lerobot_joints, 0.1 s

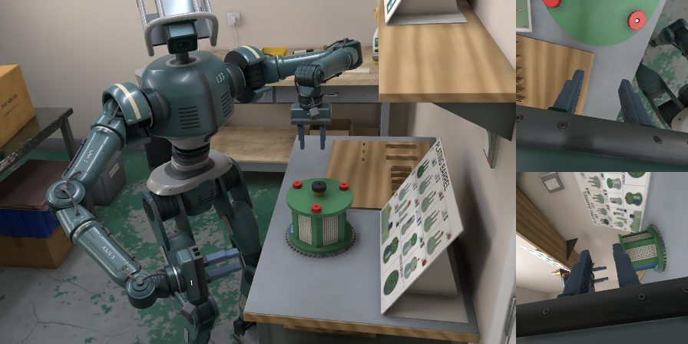R joints 65 54 -86 64 3 66 -22, 565 -238 185, 27 96 -1, -1 -1 -100, 30. L joints 100 54 -87 124 -79 96 -159, 365 193 240, 1 0 -100, -76 -65 -1, 47. Torso joints 451. Base. Camera 1310 -680 905, -71 50 -50, 62 78 -8
{"right_j1.pos": 65.1, "right_j2.pos": 54.3, "right_j3.pos": -85.7, "right_j4.pos": 64.0, "right_j5.pos": 3.1, "right_j6.pos": 65.6, "right_j7.pos": -22.1, "right_grip.pos": 27, "left_j1.pos": 100.2, "left_j2.pos": 53.8, "left_j3.pos": -86.7, "left_j4.pos": 123.7, "left_j5.pos": -79.1, "left_j6.pos": 96.0, "left_j7.pos": -159.0, "left_grip.pos": 43, "t1.pos": 450.7, "forward.pos": 0.0, "left.pos": 0.0, "turn_left.pos": 0.0}

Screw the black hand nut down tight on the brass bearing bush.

{"right_j1.pos": 65.2, "right_j2.pos": 54.3, "right_j3.pos": -85.7, "right_j4.pos": 64.0, "right_j5.pos": 3.1, "right_j6.pos": 65.6, "right_j7.pos": -22.0, "right_grip.pos": 27, "left_j1.pos": 101.6, "left_j2.pos": 57.5, "left_j3.pos": -86.6, "left_j4.pos": 127.1, "left_j5.pos": -77.1, "left_j6.pos": 96.8, "left_j7.pos": -159.0, "left_grip.pos": 43, "t1.pos": 450.3, "forward.pos": 0.0, "left.pos": 0.0, "turn_left.pos": 0.0}
